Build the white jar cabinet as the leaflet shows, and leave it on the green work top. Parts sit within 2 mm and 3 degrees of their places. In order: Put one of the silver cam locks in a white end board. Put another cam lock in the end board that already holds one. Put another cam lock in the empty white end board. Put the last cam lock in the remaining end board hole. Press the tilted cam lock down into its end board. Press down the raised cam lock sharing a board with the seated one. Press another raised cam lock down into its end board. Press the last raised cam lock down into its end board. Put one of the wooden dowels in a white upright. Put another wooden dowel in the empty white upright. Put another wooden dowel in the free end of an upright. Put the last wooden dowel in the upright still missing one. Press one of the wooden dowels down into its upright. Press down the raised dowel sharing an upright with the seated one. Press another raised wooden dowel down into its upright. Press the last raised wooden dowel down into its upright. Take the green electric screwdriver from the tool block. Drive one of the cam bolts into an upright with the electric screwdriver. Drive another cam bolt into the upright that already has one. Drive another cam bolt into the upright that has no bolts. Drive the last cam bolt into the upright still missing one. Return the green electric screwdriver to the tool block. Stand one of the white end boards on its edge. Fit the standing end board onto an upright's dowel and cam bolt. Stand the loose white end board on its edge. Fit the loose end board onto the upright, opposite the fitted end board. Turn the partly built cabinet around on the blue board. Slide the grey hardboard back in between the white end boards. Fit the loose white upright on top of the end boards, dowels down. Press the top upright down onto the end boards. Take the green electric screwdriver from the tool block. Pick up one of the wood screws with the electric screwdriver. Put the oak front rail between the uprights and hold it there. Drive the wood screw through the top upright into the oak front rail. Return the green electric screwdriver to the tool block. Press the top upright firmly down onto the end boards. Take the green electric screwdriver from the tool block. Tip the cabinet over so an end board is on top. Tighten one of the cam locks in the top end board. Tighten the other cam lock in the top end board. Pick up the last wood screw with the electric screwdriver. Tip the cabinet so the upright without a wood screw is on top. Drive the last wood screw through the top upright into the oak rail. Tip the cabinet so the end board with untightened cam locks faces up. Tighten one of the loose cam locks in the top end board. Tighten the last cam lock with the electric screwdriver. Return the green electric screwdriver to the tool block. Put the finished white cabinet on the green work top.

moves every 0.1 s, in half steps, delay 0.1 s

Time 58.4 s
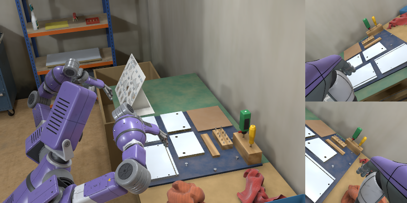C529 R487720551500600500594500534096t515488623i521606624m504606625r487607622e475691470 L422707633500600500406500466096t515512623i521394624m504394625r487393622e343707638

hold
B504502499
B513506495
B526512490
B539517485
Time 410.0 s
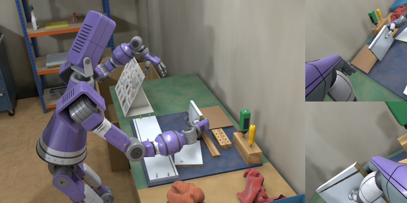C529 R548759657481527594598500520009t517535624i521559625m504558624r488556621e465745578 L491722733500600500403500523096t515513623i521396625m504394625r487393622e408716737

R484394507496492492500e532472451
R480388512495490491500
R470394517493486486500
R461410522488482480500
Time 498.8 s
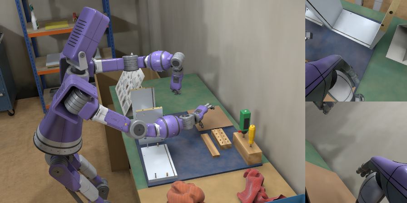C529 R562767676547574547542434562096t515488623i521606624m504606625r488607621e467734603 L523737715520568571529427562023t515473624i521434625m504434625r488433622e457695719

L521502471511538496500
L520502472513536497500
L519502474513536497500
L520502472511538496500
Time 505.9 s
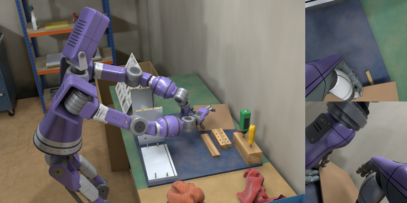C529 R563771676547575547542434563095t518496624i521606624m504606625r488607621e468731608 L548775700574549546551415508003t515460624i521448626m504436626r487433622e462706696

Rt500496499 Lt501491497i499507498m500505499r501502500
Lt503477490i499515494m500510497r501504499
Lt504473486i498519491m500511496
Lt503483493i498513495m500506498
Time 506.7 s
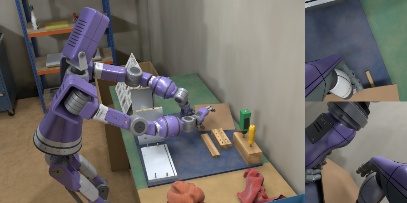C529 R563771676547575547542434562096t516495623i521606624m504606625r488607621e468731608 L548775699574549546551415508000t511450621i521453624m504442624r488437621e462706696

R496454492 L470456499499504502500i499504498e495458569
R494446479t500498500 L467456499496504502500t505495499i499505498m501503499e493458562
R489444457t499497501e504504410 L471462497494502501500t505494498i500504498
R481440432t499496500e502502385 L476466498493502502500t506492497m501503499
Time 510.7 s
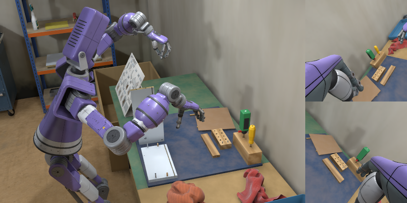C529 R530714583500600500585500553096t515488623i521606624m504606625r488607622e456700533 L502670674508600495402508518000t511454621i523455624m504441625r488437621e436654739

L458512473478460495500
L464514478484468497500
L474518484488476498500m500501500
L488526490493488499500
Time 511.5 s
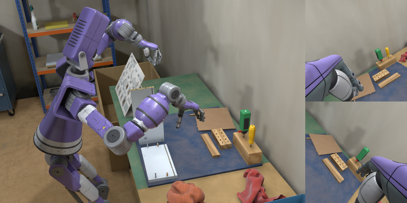C529 R530714583500600500585500553096t515488623i521606624m504606625r488607621e456700533 L493676668515597483402513487000t511454621i523455624m504442625r488437621e434654741

hold
R508508522501496496500 L507508504502508504500t502502501i501495502m500500499r500499500
R515518548504494493500 L513518506505518507500t502510502i502489503m500496500r500498500e501512506
R523528573507492488500e519522524 L520528511505528509500t501517502i502484503m500493500r500497500e500520510
R527532587510490485500 L521530512507534511500t501518501i501483501m500492500r500497500
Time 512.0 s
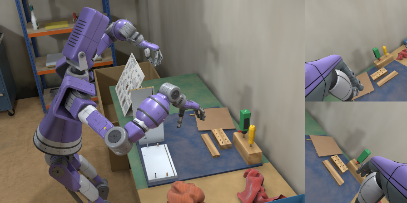C529 R532715588503600502584497554096t515488623i521606624m504606625r488607621e457701535 L494678668511598484401510494000t511455622i523452625m504441625r488436621e434655741

R531534595511488483500 L524532512508536512500i500484501
R531536595511488483500 L524536512508536512500t501506500
R531536595512488482500 L525536510508538512500t502502501i499495499
R531536595512488482500 L522534511508538512500i498500499
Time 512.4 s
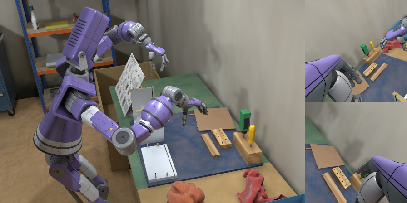C529 R537721605512599508579485559096t515488623i521606624m504606625r488607621e462708542 L498684671501599488401503515022t512472623i524435627m504434625r488434621e436661742

R531536595512488482500 L522534511508536512500
R531536595511488483500 L522534511508536512500
R529536597511488483500 L524536512508536512500
R529534594511488483500 L522536511508536512500t501499500i499500499
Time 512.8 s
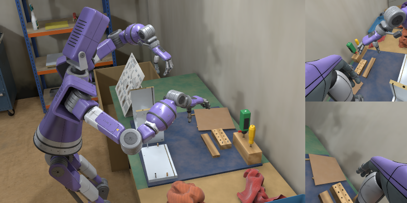C529 R545730628524595519570469565096t515488623i521606624m504606625r488607621e467716554 L503692674488599496411491544025t514474624i522434626m504433625r488433621e440666740

R531536595512488482500 L522536511508536512500
R532536594512488482500 L522534508510536510500t501499501
R531536595511488483500 L522534508510536510500e529508467
R530536592511490483500 L522536511508536512500e529508464
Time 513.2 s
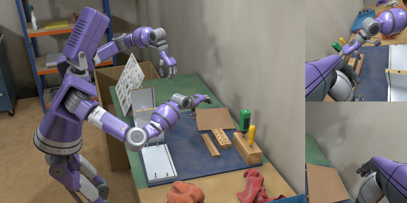C529 R551736646532590528561457567096t515488623i521606624m504606625r488607621e470723568 L507699676480598505424482562024t515473624i521434625m504433625r488433621e446670735

R529544588510490482500 L522534511508536512500
R528552583511490483500 L521534509508538512500
R524562566507492488500 L521536509510538510500
R519564546505496491500 L521536509510536510500
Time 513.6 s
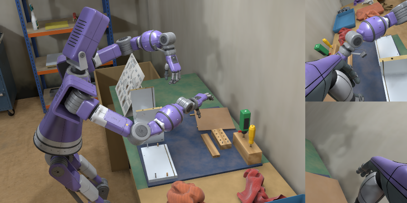C529 R558746668540583539548444568096t515488623i521606624m504606625r488607621e472726584 L511707679474595518448470580024t515472625i521434625m504433625r488433621e453672727

R512570533505498494500 L521536509510536510500
R508574522503498497500 L521536509508536512500
R507568514501498498500 L521534509510536510500
R504554508 L521534509511538509500
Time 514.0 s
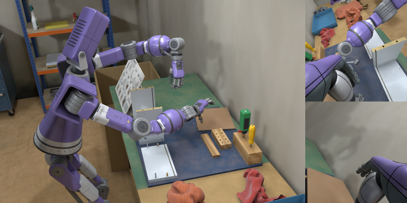C529 R561760676543580543544440567096t515488623i521606624m504606625r488607621e471728596 L516714681473591531473462589024t515472625i521434625m504433625r488433621e459675715

R501534506500500497500 L521534509512538505500
L519530508513538500500
L518530510514538496500
L518530510514538493500
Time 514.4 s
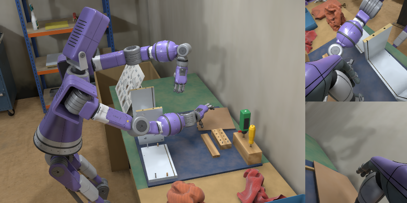C529 R561768677543579543543440567096t515488623i521606624m504606625r488607621e470730603 L520721684479587544499455589024t515472625i521434625m504433625r488433621e463677700

L518530510512536492500
L517528511512536492500
L515528510512536492500
L515528510512538492500
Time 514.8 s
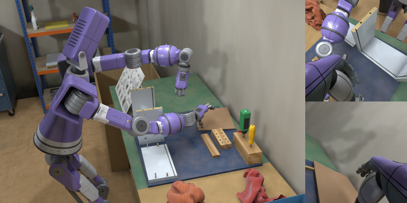C529 R561768677544579543543440567096t515488623i521606624m504606625r488607622e470730603 L525727686497583555520446582024t515472625i521434625m504433625r488433621e464679695

L517528511512536492500
L517528511512536492500e498504512
L517528511512536492500e497502516
L515528513512536492500
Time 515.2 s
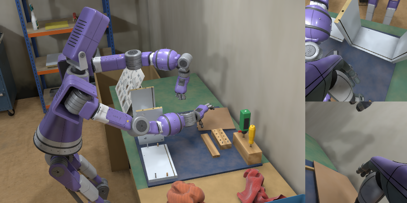C529 R561768677544579543543440567096t515488623i521606624m504606625r488607621e470730603 L529733689517578561537438569024t515472625i521434625m504433625r488433621e464681697

L515530513512536492500
L515528513512536492500
L515528513512536492500
L515530513512536492500
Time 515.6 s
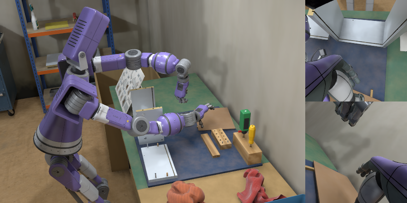C529 R561768677544579543543440567096t515488623i521606624m504606625r488607621e470730603 L533739691538570560549430552024t515472625i521434625m504433625r488433621e464683701

L517530514512536492500
L517528514512536492500
L517528514512536492500
L515530513512538492500
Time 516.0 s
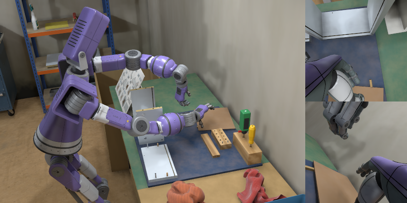C529 R561768677544579543543440567096t515488623i521606624m504606625r488607621e470730603 L537744694554563555555424534024t515472625i521434625m504433625r488433621e462685706

L516528516512536492500
L516530516512536492500e492506525
L517542514509534492500e493512521
L517554514509532492500e490524518
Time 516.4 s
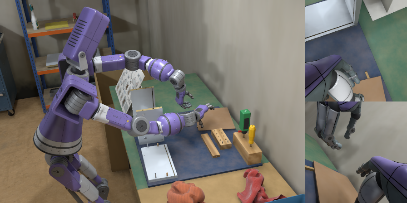C529 R561768677543579543543440567096t515488623i521606624m504606625r488607621e470730603 L541749696571555543556418512024t515472625i521434625m504433625r488433621e461688711

L514558511505524494500e494530511
L511554509504516495500
L505538507501508498500
hold
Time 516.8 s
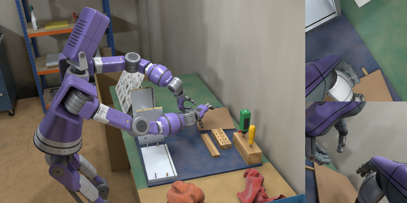C529 R561768677543579543543440567096t515488623i521606624m504606625r488607621e470730602 L545762699582549530553415495024t515472625i521434625m504433625r488433621e460693713

hold
hold
hold
Le503488497
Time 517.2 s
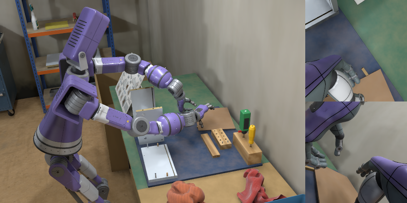C529 R561767677544579543543440567096t515488623i521606624m504606625r488607621e470730602 L545763699582549529552415494024t515472625i521434625m504433625r488433621e460694713

Le505476491
Le506470487
hold
Le502488494
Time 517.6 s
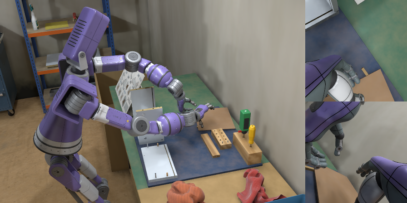C529 R561767677544579543542440567096t515488623i521606624m504606625r488607621e470730603 L545763699583549529552415494024t515472625i521434625m504433625r488433621e461690712

hold
hold
hold
R501508498 L500512500
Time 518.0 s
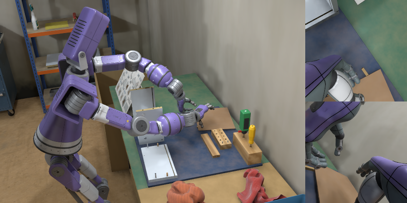C529 R561768677544579543543440567096t515488623i521606624m504606625r488607621e470730603 L545763699582549529552415494024t515472625i521434625m504433625r488433621e461689711

R500516497501498498500 L500524500500500497500
R498520499 L500530497e498528499
R500516500 L500530497e497532497
R500516500 L498528499501498498500
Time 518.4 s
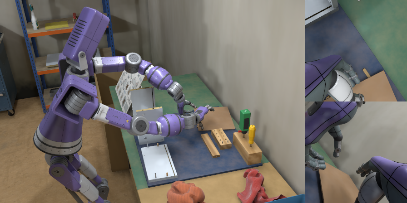C529 R561770677544578544542439567096t515488623i521606624m504606625r488607622e469730605 L545768699583548529551414495024t515472625i521434625m504433625r488433621e461692711

R500516500 L500526500
R500516500 L501518498
Rt501500500 L503506500
L502502501
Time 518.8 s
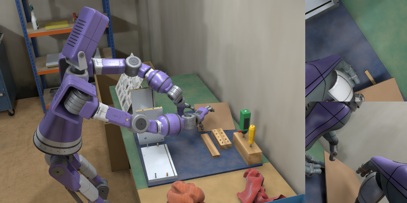C529 R562771677543579544542440568096t515488623i521606624m504606625r488607622e469728607 L545772698583547530551414495024t515472625i521434625m504433625r488433621e461696709

hold
L503502503
L507508504
L512516505
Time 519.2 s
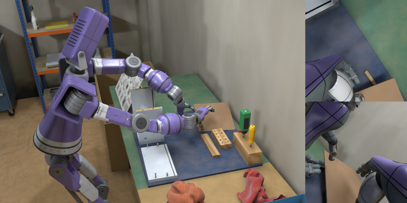C529 R562771677543579543542440568096t515487623i521606624m504606625r488607622e470728608 L544772699583547530551414495024t515472625i521434625m504433625r488433621e461697709

L516518506
Rt501501501 L521512507
L523506506
R496512499 L525502508
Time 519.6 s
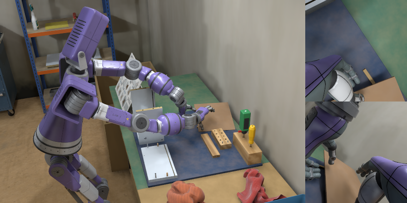C529 R562771677543580543542440568096t515487623i521606624m504606625r488607622e470728608 L547775700583547530551414495024t515472625i521434625m504433625r488433621e461700706

L525502508
L524500509
L525498508
L524496509
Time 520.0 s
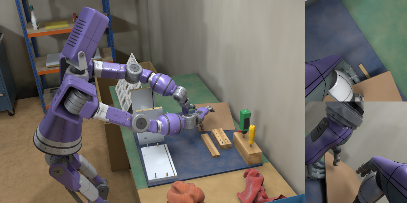C529 R562772677543579543542440568096t515488623i521606624m504606625r488607622e470728608 L552775701583547530551414495024t515472625i521434625m504434625r488433621e462703700

L515498504
hold
hold
Lt500497499i500502500m500502500r500502500
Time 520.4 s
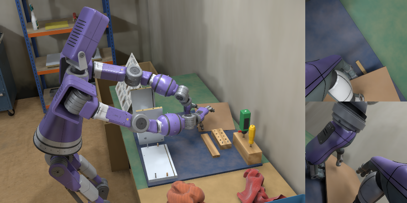C529 R562772677543579543542440568096t515488623i521606624m504606625r488607622e470728608 L555775702583547530551414495024t515472625i521434625m504433625r488433621e462705695

Lt500494499i500504500m500504500r500504500
Lt500495500
Li500504500m500504500r500504500
Rt502500499 Lt500497500i500504500m500504500r500504500
Rt502499499 Lt500496500i500504500m500504500r500499500
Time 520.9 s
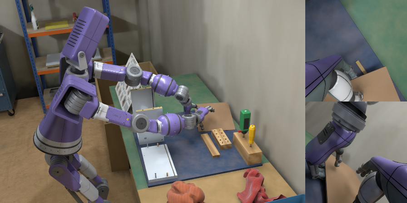C529 R562772677543579543542440568096t515488623i521606624m504606625r488607622e470728608 L555775702583547530551414495015t515467624i521438625m504437625r488437621e462705695

Rt501497498 Lt500496500i500505500m500504500r500499500
Rt501495498 Lt500496500i500499500m500504500
Lt500496500m500499500
Lt500496500
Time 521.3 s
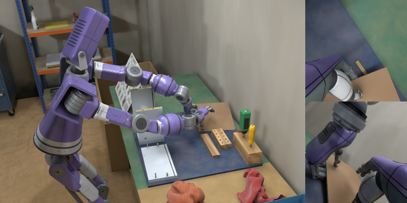C529 R562772677543579543542440568096t514489622i521606624m504606625r488607622e470728608 L555775702583547530551414495007t515463624i521441626m504442625r488437621e462705695

Rt502496499 Lt500496500
Lt500496500
Lt501492497i500506499m500504499r500501500
Rt503498499 L500502500t502480490i499514495m500508497r500503499
